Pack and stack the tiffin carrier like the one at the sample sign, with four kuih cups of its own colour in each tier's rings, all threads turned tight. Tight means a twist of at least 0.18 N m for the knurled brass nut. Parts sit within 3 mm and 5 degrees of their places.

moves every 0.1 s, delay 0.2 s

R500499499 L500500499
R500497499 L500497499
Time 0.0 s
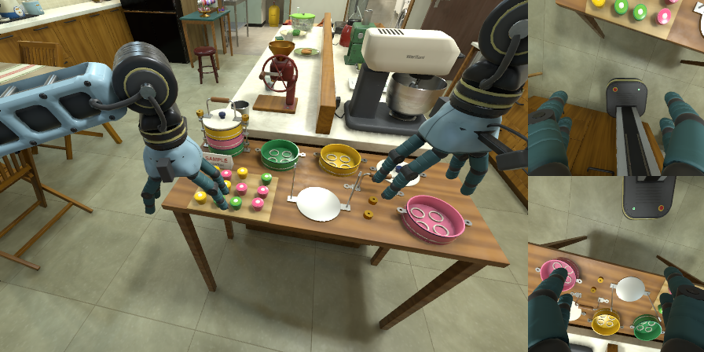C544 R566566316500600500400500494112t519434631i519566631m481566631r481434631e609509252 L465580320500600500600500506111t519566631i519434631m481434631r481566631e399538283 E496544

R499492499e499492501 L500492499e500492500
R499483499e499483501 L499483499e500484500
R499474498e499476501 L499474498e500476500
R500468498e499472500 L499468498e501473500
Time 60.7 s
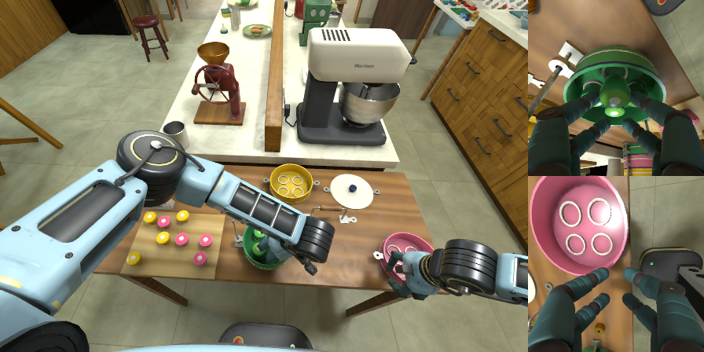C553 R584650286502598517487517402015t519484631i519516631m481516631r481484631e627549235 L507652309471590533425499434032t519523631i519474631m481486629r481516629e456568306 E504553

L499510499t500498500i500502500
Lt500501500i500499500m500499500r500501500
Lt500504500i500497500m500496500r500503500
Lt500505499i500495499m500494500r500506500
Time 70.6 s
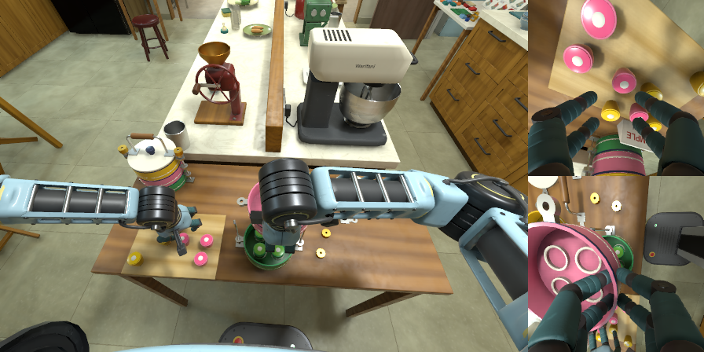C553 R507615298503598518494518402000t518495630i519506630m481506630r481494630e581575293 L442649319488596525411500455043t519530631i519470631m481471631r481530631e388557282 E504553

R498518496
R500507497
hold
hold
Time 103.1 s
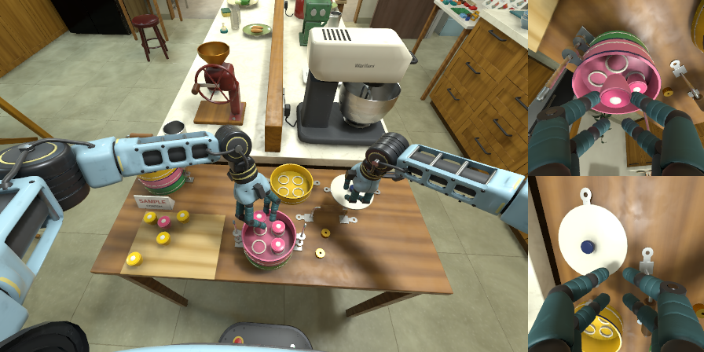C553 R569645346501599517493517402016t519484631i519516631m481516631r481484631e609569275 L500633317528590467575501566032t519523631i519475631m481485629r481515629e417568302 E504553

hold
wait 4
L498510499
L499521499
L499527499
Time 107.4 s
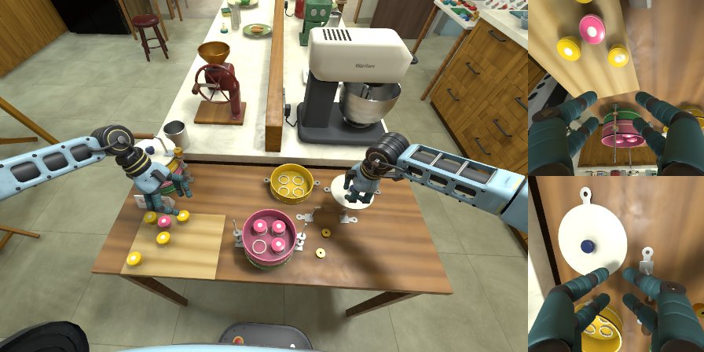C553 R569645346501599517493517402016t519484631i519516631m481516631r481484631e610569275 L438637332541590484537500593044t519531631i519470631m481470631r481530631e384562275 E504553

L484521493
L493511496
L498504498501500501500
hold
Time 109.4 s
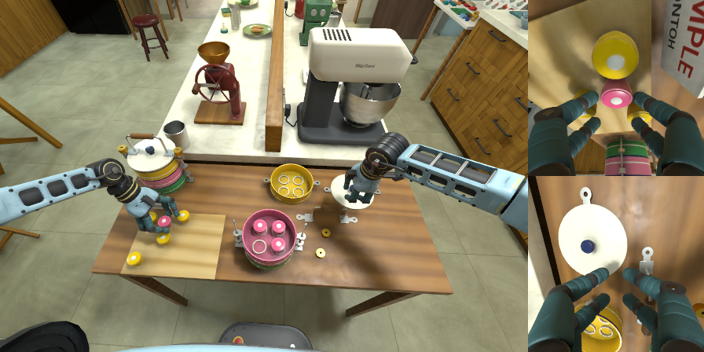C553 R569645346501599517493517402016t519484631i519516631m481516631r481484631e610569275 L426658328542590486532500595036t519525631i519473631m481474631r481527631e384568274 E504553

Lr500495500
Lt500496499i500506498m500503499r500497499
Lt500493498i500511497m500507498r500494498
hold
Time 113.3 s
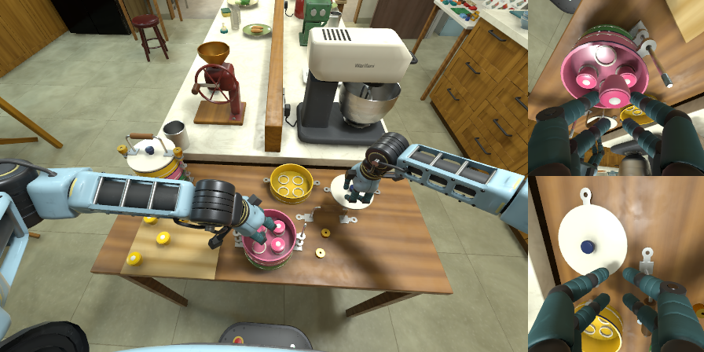C553 R569645346501599517493517402016t519484631i519516631m481516631r481484631e609569275 L498631313533590529434500576032t519523631i519474631m481486629r481516629e404570295 E504553

hold
hold
hold
hold
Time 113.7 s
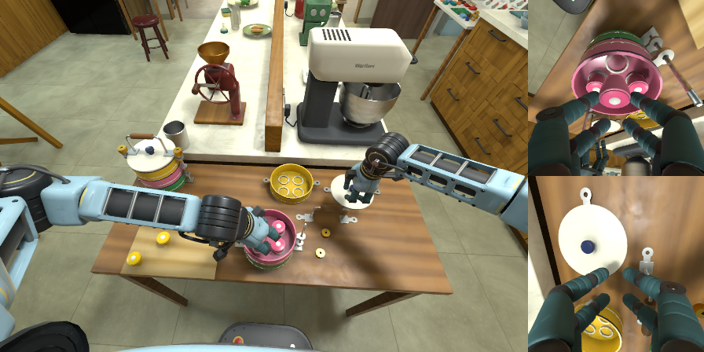C553 R569645346501599517493517402016t519484631i519516631m481516631r481484631e609569275 L500633309533590529434500575032t519523631i519474631m481486629r481516629e406573295 E504553

hold
L499500499
L498500500
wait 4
L499508499
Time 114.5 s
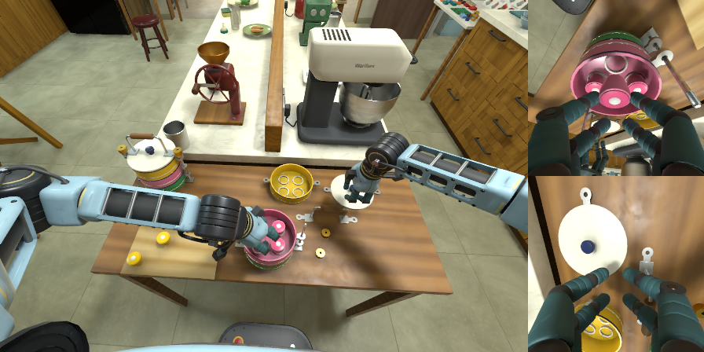C553 R569645346501599517493517402016t519484631i519516631m481516631r481484631e609569275 L500634309533590529434500575032t519523631i519474631m481486629r481516629e406573295 E504553

L499516499
L499522499
L499523500e503507498
L499521499
L499519499
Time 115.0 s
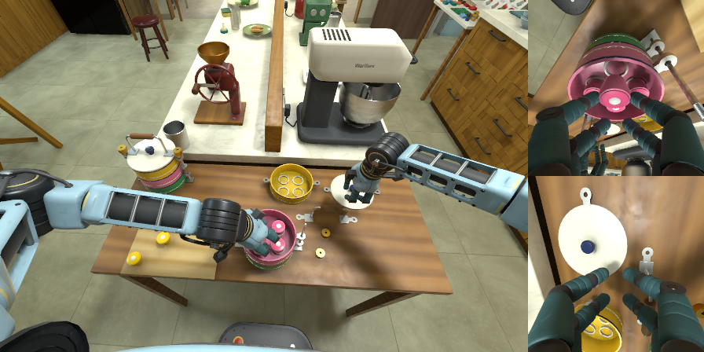C553 R569645346501599517493517402016t519484631i519516631m481516631r481484631e609569275 L500638310533590529434500575032t519523631i519474631m481486629r481516629e406575294 E504553

L499515499
L499512499t500495499i500507499
L499507499t500498500i500502500
Lt500501500i500499500m500499500r500501500
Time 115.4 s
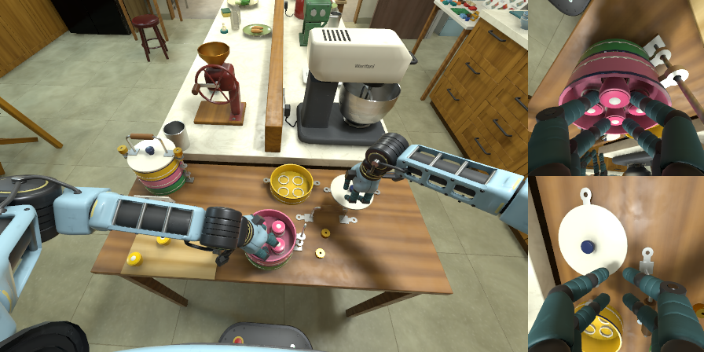C553 R569646346501599517493517402016t519484631i519516631m481516631r481484631e609569275 L499645310533590529434500575032t519523631i519474631m481486629r481516629e407578293 E504553

L500501499500499500500t500503500i500497500m500496500r500503500
Lt500505499i500495499m500494500r500506500
Lt500508500i500494499m500488501r500511501
Lt500505501i500498500m500488502r500510502
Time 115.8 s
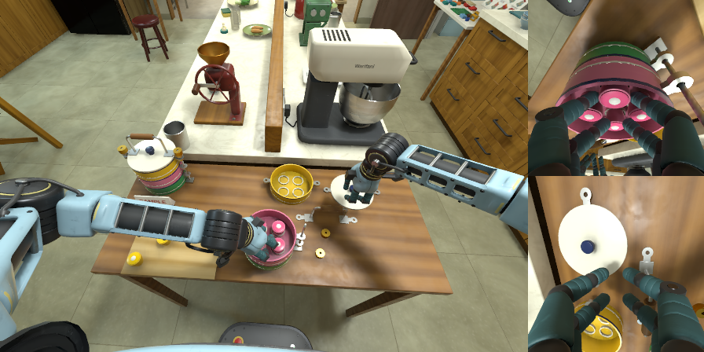C553 R569646346501599517493517402016t519484631i519516631m481516631r481484631e609569275 L499647310533590529434500575036t519524631i519472632m481485629r481517629e407579293 E504553

Lt500502500i500501500r500508501
Lr500505501
Lt500499500
Lm500498500
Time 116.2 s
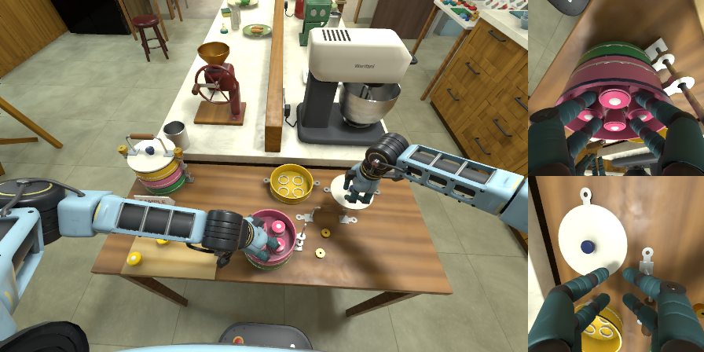C553 R569646346501599517493517402016t519484631i519516631m481516631r481484631e609569275 L499647310533590529434500575046t519531631i519468631m481473631r481527630e407579293 E504553

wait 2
R488501500 L499489499
R476502501 L499477499
R464503501 L499465499e496484506
R457503502 L498458501e495479507
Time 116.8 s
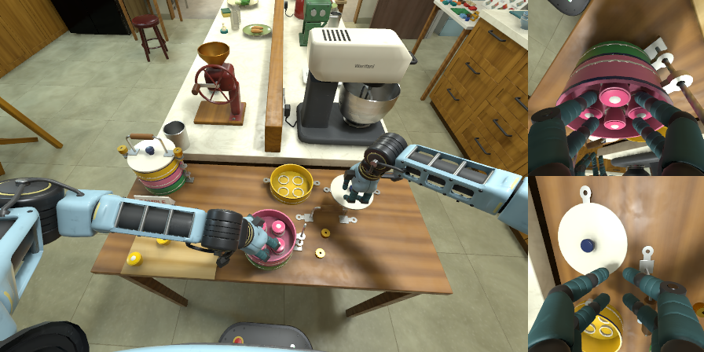C553 R568646346501599517492517402016t519484631i519516631m481516631r481484631e609569276 L499645310533590529433500575044t519530631i519470631m481470631r481530631e407579293 E504553

R449503502 L493454508
R444503503 L486454518499500501500
R441503503 L474462529498501502500
R441503502 L463472538498500503500
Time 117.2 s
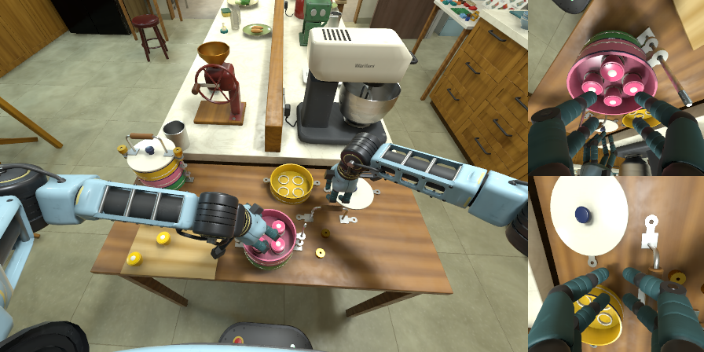C553 R553647347501599517493517402016t519484631i519516631m481516631r481484631e602571281 L498631311533590529433500575044t519530631i519470631m481470631r481530631e405572295 E504553

R445504502 L454486542497500503500
R451505502 L448497541497500503500
R459508501 L444508537497500504500e476489479
R467510501 L442516532497500504500e478491479
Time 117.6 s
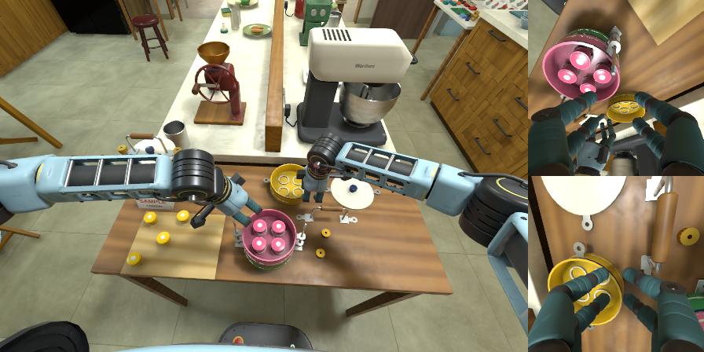C553 R535648349502599517493517402016t519484631i519516631m481516631r481484631e590574289 L486623323530592526434500575044t519530631i519470631m481470631r481530631e398564291 E504553

R479508500 L442522525497500504500
L442527520497500504500
L442532514497500505500
L444534510497500505500
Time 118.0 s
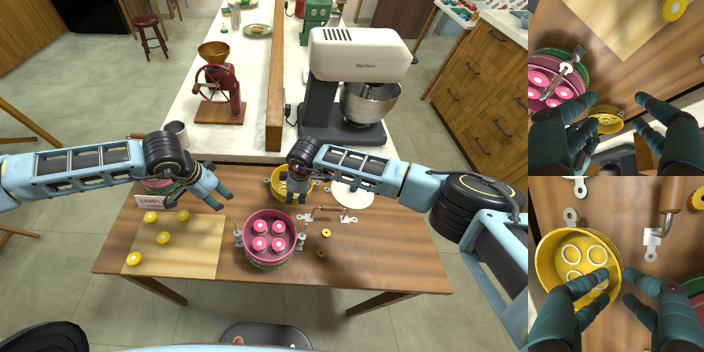C553 R525651349502599517493517402016t519484631i519516631m481516631r481484631e581576292 L468628334526594522434501575044t519530631i519470631m481470631r481530631e390561284 E504553

L449535505497499504500
L454533501498499503500
L463531498
L470528497
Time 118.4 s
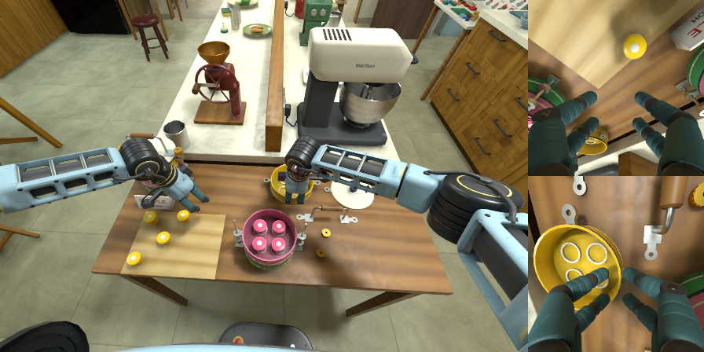C553 R524651349501599517493517402016t519484631i519516631m481516631r481484631e580577292 L450640338522596519434501575044t519530631i519470631m481470631r481530631e385562278 E504553

L482519497
L491510497500500501500
hold
hold
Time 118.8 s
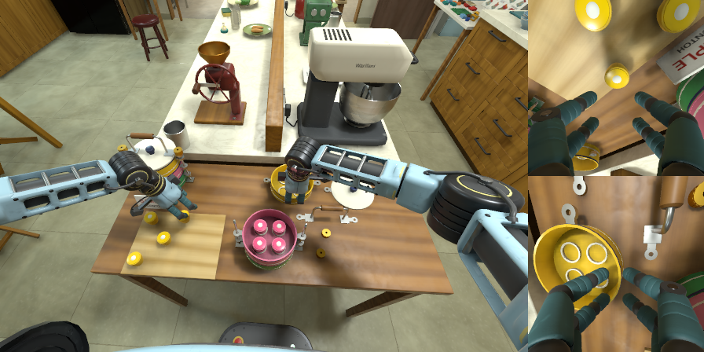C553 R524651349501599517493517402016t519484631i519516631m481516631r481484631e580577292 L440648337521596518434500575044t519530631i519470631m481470631r481530631e383563274 E504553

hold
L501499499
hold
L502498499
R501500499 L503498499
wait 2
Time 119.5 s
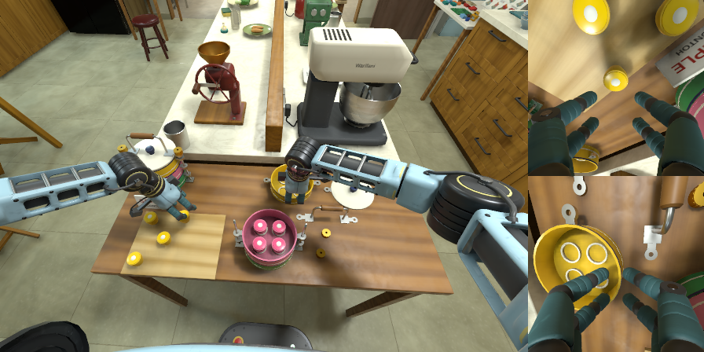C553 R524651349501599517493517402016t519484631i519516631m481516631r481484631e580577292 L440649337521596518434500575044t519530631i519470631m481470631r481530631e383563274 E504553

hold
hold
R501507499
R502515499
R502521499
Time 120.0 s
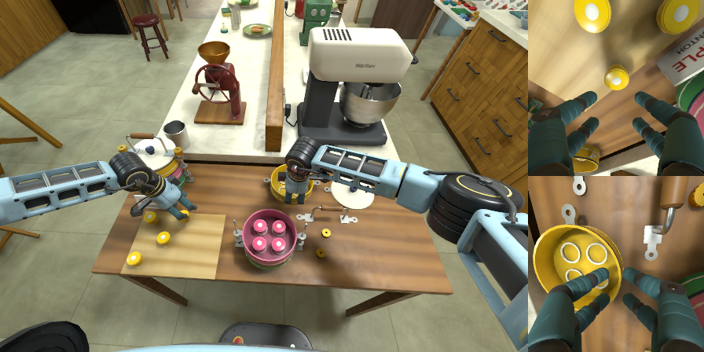C553 R524652349501599517493517402016t519484631i519516631m481516631r481484631e580577292 L440649337521596518434500575044t519530631i519470631m481470631r481530631e383563274 E504553

R501521499
R501519499501500500500
R501515498
R501509498
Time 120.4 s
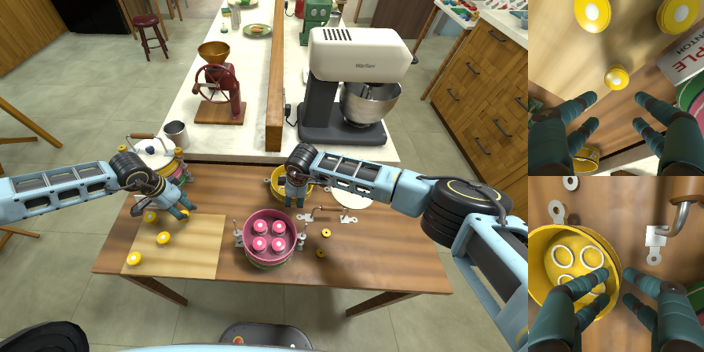C553 R525658349501599517493517402016t519484631i519516631m481516631r481484631e578579292 L440649337521596518434500575044t519530631i519470631m481470631r481530631e383563274 E504553

hold
hold
Rt500504500i500496500m500496500r500505500
hold
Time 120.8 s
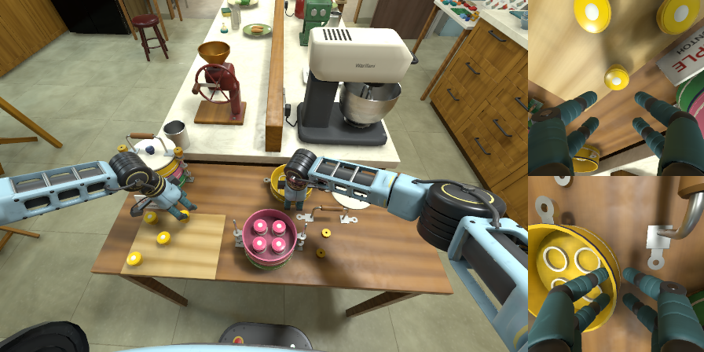C553 R525661349501598518493518402016t519484631i519516631m481516631r481484631e577581291 L440649337521596518434500575044t519530631i519470631m481470631r481530631e383563274 E504553

Rt500504500
Rt500504500i500496500m500496500r500505500
Rt500504500m500496500r500505500
Rt500504500i500496500m500496500r500505500
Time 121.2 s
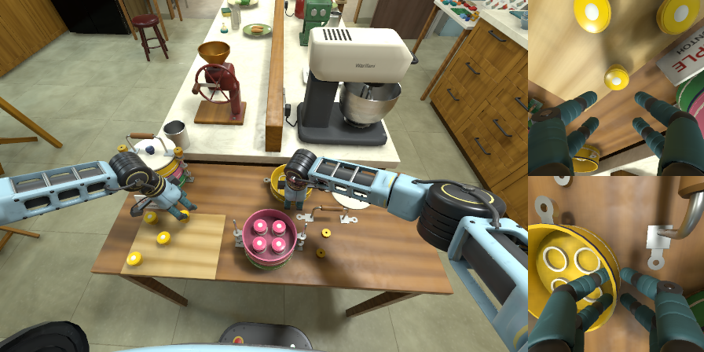C553 R525661349501598518493518402008t519488631i519512631m481513631r481489631e577581291 L440649337521596518434500575044t519530631i519470631m481470631r481530631e383563274 E504553

Rt500504500i500496500m500496500r500499500
Rt500504500m500496500r500499500
Rt500505498i500493497m500492497r500509496
Rt500516491i500477486m500476486r500526485
Rt500525482i500464472m500464472r500538471
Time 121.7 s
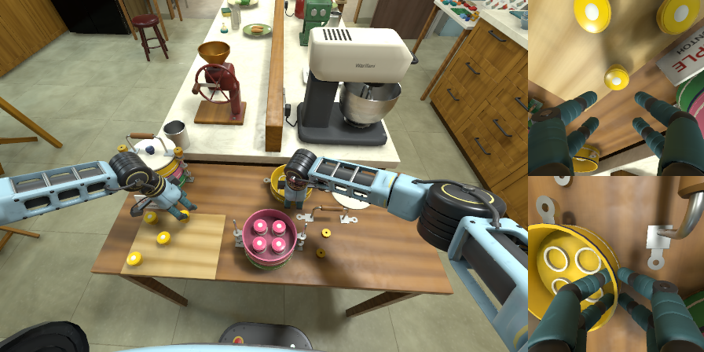C553 R525661349501598518493518402001t519492631i519509631m481509631r481491631e577581291 L440649337521596518434500575044t519530631i519470631m481470631r481530631e383563274 E504553

Rt500527481i500462469m500462468r500539468
Rt500526482
Rt500525482m500463469
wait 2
R500489499
R500477498
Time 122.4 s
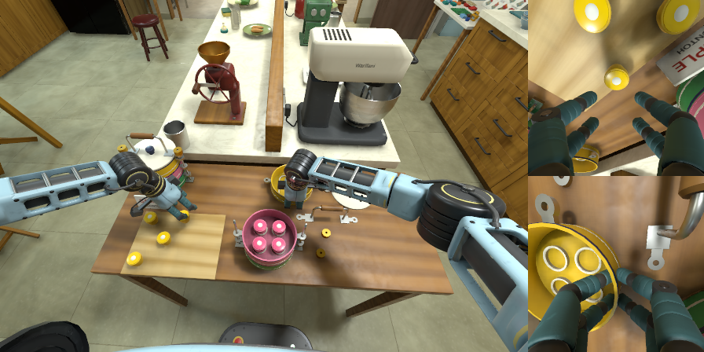C553 R525661349501598517493517402000t518495630i519507630m481506630r481494630e577581291 L440649337521596518434500575044t519530631i519470631m481470631r481530631e383563274 E504553

R499465494
R497457488
R494451480e516479503
R491447473e516479502
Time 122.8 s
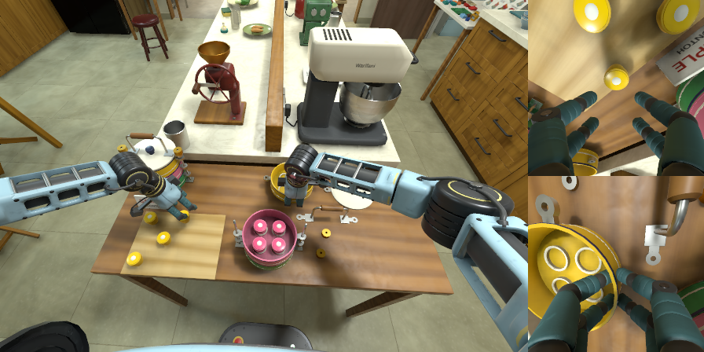C553 R524656349501598517493518402000t518494630i519506629m481506630r481494630e579579291 L440649337521596518434500575044t519530631i519470631m481470631r481530631e383563274 E504553

R488447464e515479502
R486448458
R484451453500499500500
R482455449
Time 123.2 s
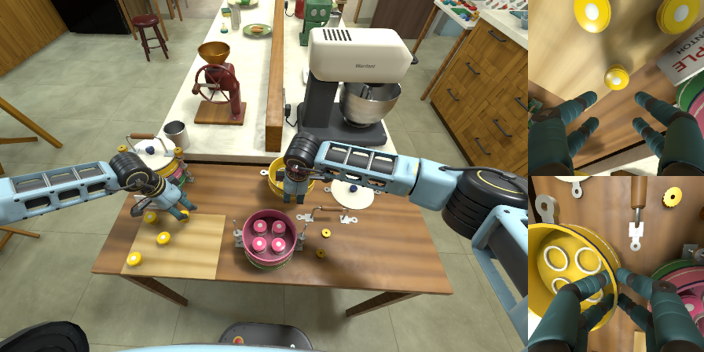C553 R522642343501598518492518402000t518494629i519506629m481506630r481494630e585572292 L440649337521596518434500575044t519530631i519470631m481470631r481530631e383564274 E504553

R481461444
R480467441
R479476439
R478484438
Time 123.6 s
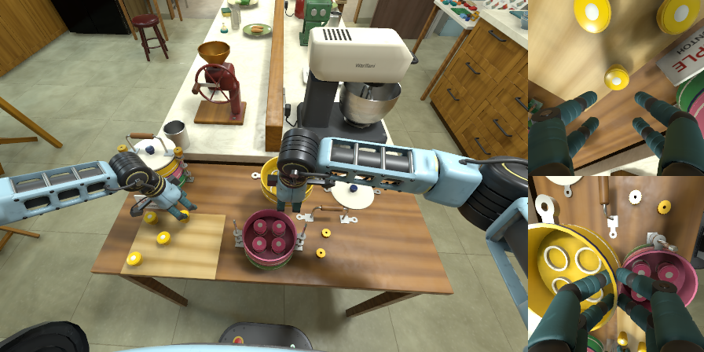C553 R515625326501598518493518402000t518494629i519506629m481506630r481494630e588568292 L440648337521596518434500575044t519530631i519470631m481470631r481530631e383563274 E504553

R479495442
R482506448
R486517459
R491523471
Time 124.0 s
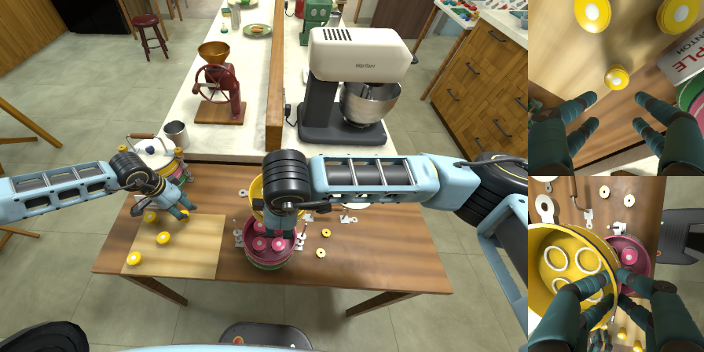C553 R508619306501598518493518402000t518494629i519506629m481506630r481494630e584568294 L440648337521596518434500575044t519530631i519470631m481470631r481530631e383564274 E504553

R495518483
hold
R500503496
hold
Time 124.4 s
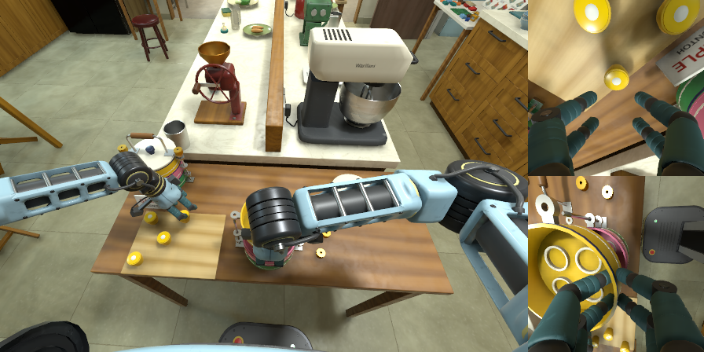C553 R504624296501598518493518402000t518494629i519506629m481506630r481494630e579572294 L440649337521596518434500575044t519530631i519470631m481470631r481530631e384564274 E504553

R501500499
hold
R501500500501499501500
R501501500502498501500
R501503500
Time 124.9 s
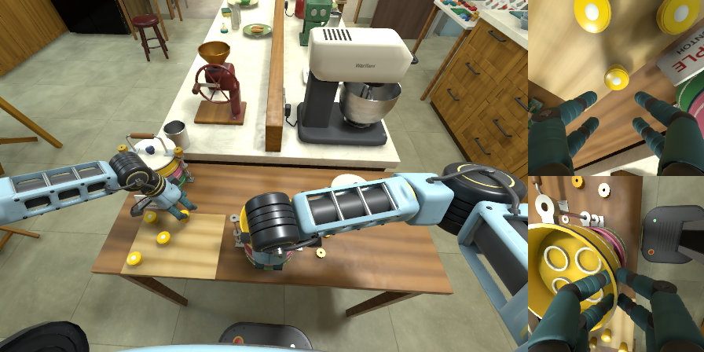C553 R504626295501598517493517402000t518494629i519506629m481506630r481494630e579573294 L440649337521596518434500575044t519530631i519470631m481470631r481530631e383564274 E504553

R501505499502499501500
R501506499
R501506499
R501505499
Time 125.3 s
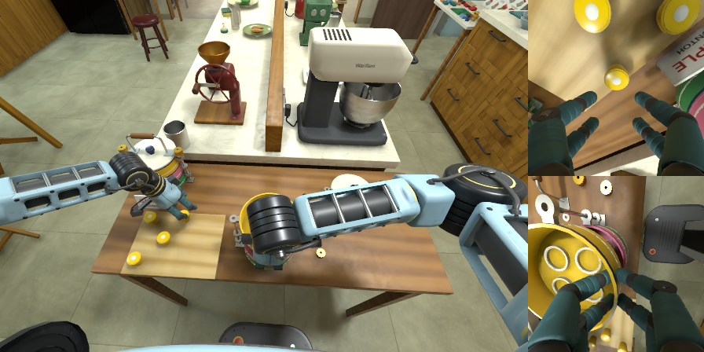C553 R504627295500598519495519402000t518494629i519506629m481506630r481494630e579573294 L440649337521596518434500575044t519530631i519470631m481470631r481530631e383564274 E504553

hold
hold
hold
hold
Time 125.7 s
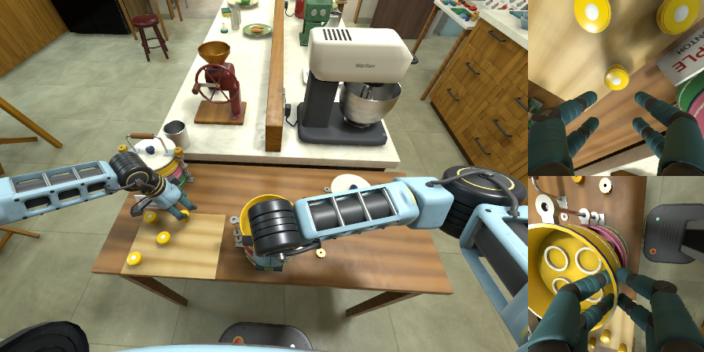C553 R504629295499598519495519402000t518494629i519506629m481506630r481494630e580574293 L440649337521596518434500575044t519530631i519470631m481470631r481530631e383564274 E504553

R501506499
R501513499
R501518498
R501518498
R501516499t501525483r500538467
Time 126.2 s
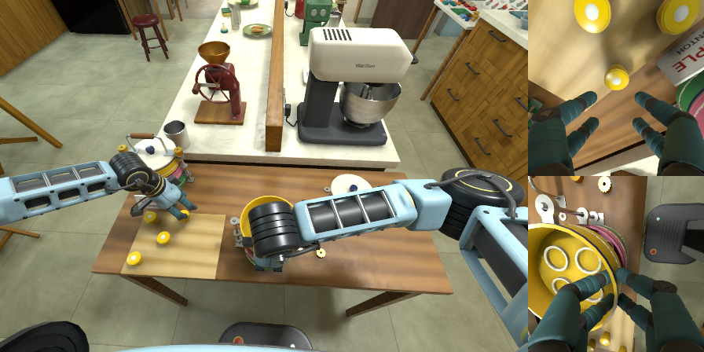C553 R504632296499598519495519402000t518494629i519506629m481506630r481494630e580575293 L440649337521596518434500575044t519530631i519470631m481470631r481530631e383564274 E504553

R501513499t501519489i500471480m500470479r500531478
R501508499t500507496i500489494m500489494r500512494
Rt500499500i500501500m500501500r500499500
Rt500497500i500503500m500503500r500497500
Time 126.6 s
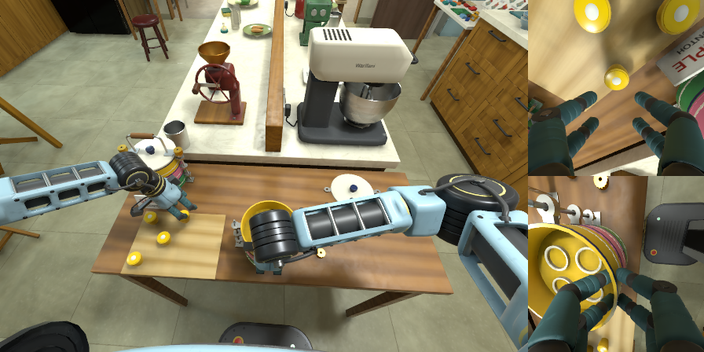C553 R504637296499598519495519402000t519494630i519507629m481507630r481494630e580577292 L440649337521596518434500575044t519530631i519470631m481470631r481530631e383564274 E504553

Rt500496500i500505500m500505500r500495500
Rt500493500i500508500m500507500r500492499
Rt500493501i500507501r500493500
Ri500504501m500504501
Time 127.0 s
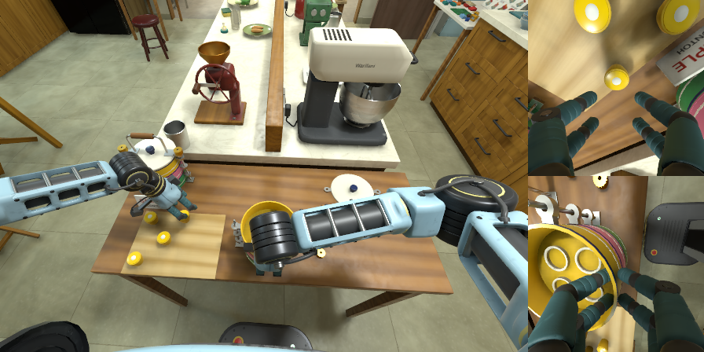C553 R504638296499598520495520402005t518490630i519511630m481511630r481490631e580578292 L440649337521596518434500575044t519530631i519470631m481470631r481530631e383564275 E504553

Rt500498501
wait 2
R501489499 L501507499
R502478500 L501516499
R506468504 L500521499
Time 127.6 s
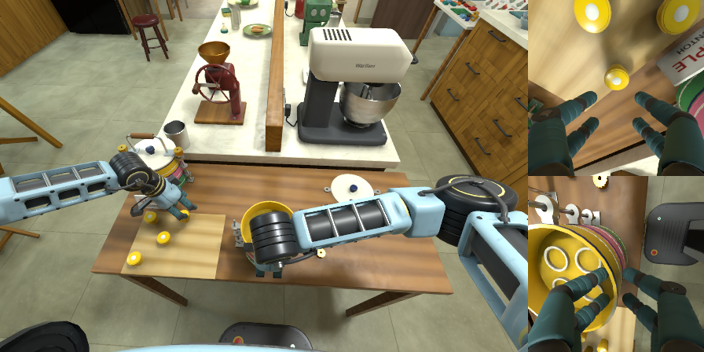C553 R504638296499598520495520402016t518484631i519516631m481516631r481484631e580578292 L440649337521596518434500575044t519530631i519470631m481470631r481530631e383564274 E504553

R513464511e513479503 L500521499
R524466521499500500500 L501518499
R535470530498500500500t500494500i500506501m500506500r500494501 L501515498t500495500i500506500m500506500r500495500
R543477538497500500500t500490500i500510501m500510500r500490501 L501510499i500510500m500510500
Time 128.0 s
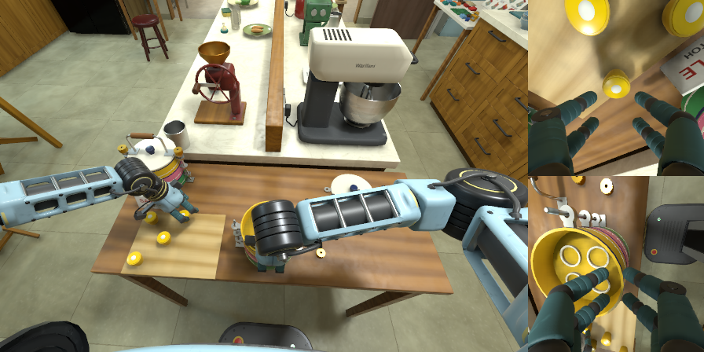C553 R505631296499598520495520402016t518484631i519516631m481516631r481484631e582574293 L440653338521596518434500575044t519530631i519470631m481470631r481530631e385566276 E504553

R548484543496500500500i500509500r500491500 Lt500495500i500505500m500505500
R550491546496500499500 L501501499t500495500i500505500m500505500r500495500
R551497547496500499500 Lt500499500i500499500m500503500r500495500
R551503547496500499500
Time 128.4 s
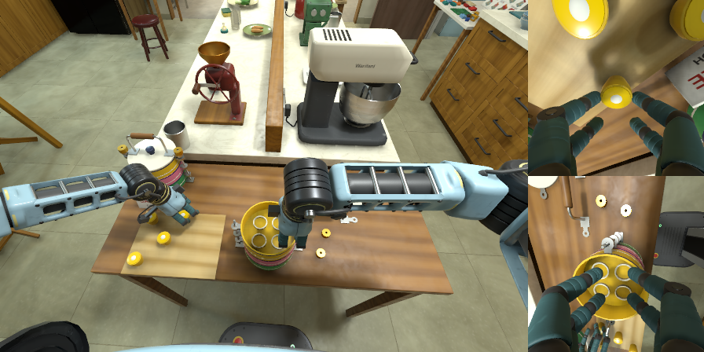C553 R517621308499599516495516401031t518476631i519523631m481523631r481477631e594567289 L440659337521596518434500575034t519526631i519475631m481477631r481526631e386568277 E504553

R551508547496501500500i500501500 Lt500496499i500506499m500504499r500497499
R551513546497501500500 Lt500493498i500511497m500507498r500494498
R550517545497501500500
R549522544497500499500 Lt500493498i500511497
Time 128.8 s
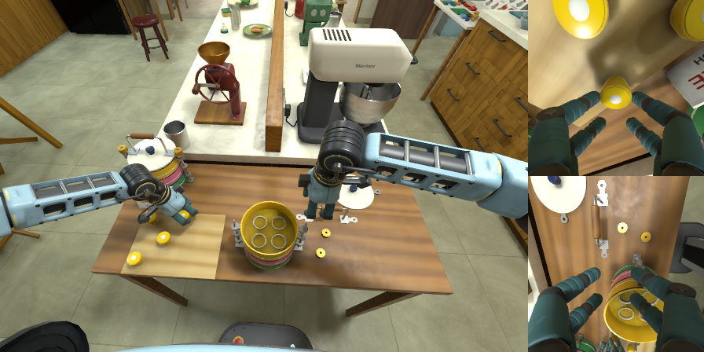C553 R534621324500599511495511401035t518474631i519526631m481526631r481474631e603564284 L440659337521596518434500575034t519525631i519474631m481480631r481521631e386568277 E504553

R548526543497500499500
R546530542497500499500
R545534540496500500500 Lr500499500
R542537539497500500500
